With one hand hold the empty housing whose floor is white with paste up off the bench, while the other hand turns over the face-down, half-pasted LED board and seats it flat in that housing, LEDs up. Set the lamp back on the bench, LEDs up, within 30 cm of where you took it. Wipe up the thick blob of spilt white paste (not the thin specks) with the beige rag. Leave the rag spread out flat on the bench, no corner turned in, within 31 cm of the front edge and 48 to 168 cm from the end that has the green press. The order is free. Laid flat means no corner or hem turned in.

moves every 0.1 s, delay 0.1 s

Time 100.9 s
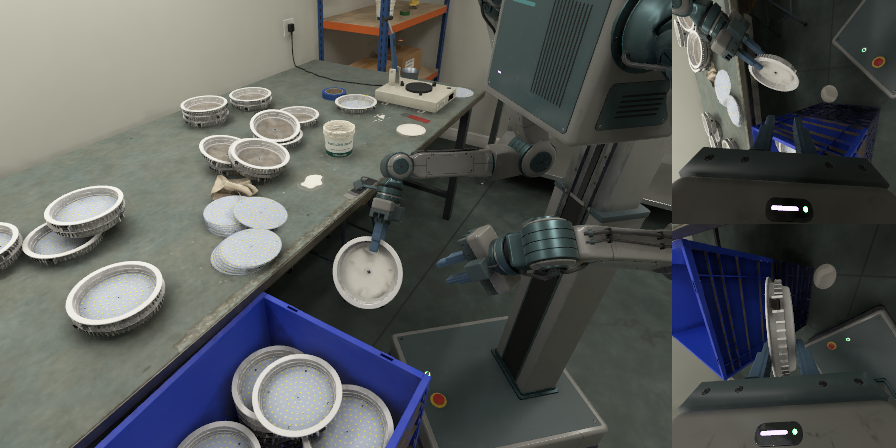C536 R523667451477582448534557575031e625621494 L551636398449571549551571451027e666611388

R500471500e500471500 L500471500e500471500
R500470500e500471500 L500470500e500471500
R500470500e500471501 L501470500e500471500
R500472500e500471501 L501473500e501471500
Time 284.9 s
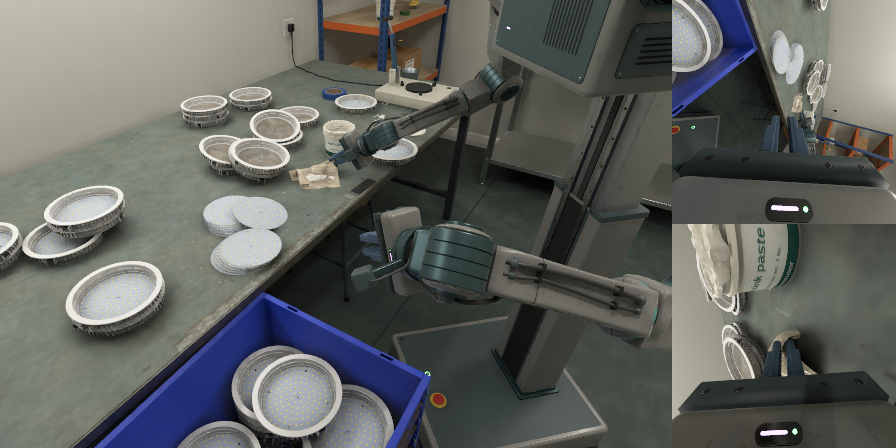C536 R494656548429559539553581474007e615591547 L511603378461551577480414547013e618602339

hold
hold
hold
hold
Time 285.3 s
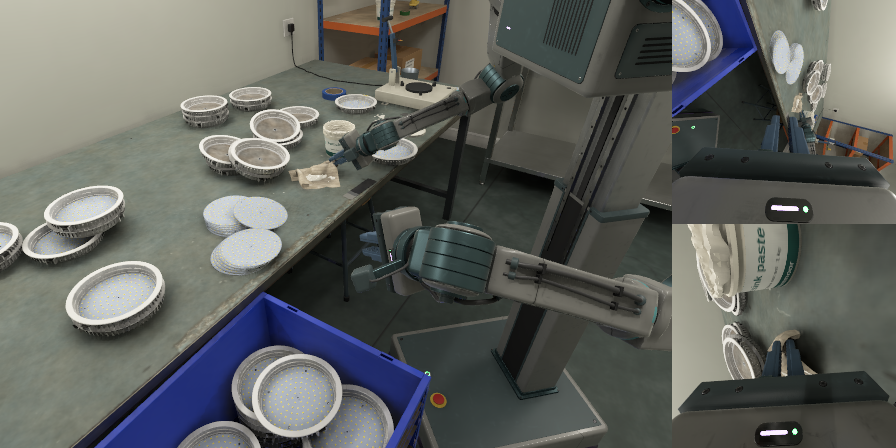C536 R494656548429559539553581474007e615591547 L511603378461551577480414547013e618602339

hold
hold
hold
hold
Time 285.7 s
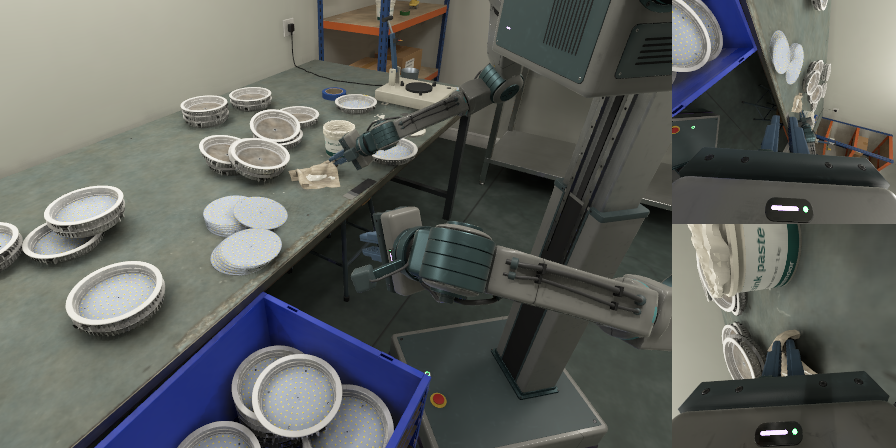C536 R494656548429559539553581474007e615591547 L511603378461551577480414547013e618602339

hold
hold
hold
hold
